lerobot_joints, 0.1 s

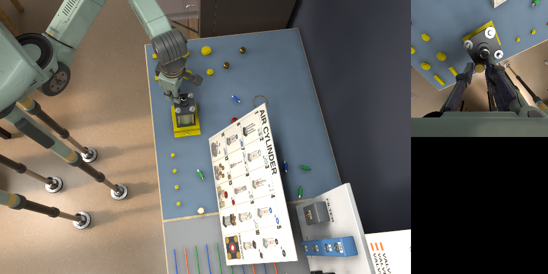R joints -15 114 71 114 60 96 -42, 487 -301 1002, 0 0 -100, -89 -45 0, 25. Torso joints 617. Base. Camera 224 -694 1938, 24 23 -95, 74 -68 2
{"j1.pos": -14.9, "j2.pos": 114.3, "j3.pos": 71.2, "j4.pos": 113.9, "j5.pos": 60.0, "j6.pos": 95.9, "j7.pos": -41.6, "grip.pos": 21, "t1.pos": 616.8, "forward.pos": 0.0, "left.pos": 0.0, "turn_left.pos": 0.0}

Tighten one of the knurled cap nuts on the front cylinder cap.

{"j1.pos": -14.9, "j2.pos": 114.2, "j3.pos": 71.3, "j4.pos": 113.9, "j5.pos": 60.1, "j6.pos": 95.8, "j7.pos": -42.2, "grip.pos": 11, "t1.pos": 617.6, "forward.pos": -0.1, "left.pos": 0.0, "turn_left.pos": 0.0}
